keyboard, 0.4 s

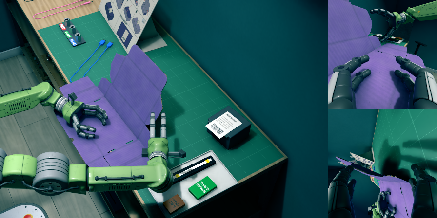R -16 1140 932, -1 34 94, 0 94 -34, 126, tips 18 -74 147, 18 74 147, -18 73 146, -18 -74 147. L -243 1203 1023, 85 19 -48, -48 -6 -87, 60, tips 18 38 147, 18 -38 147, -18 -35 146, -18 38 147. Base. Camera 2033, 0 73 68, 100 0 0

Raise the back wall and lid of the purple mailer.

R> d2 f1 w1 L> middle 0 -4 1
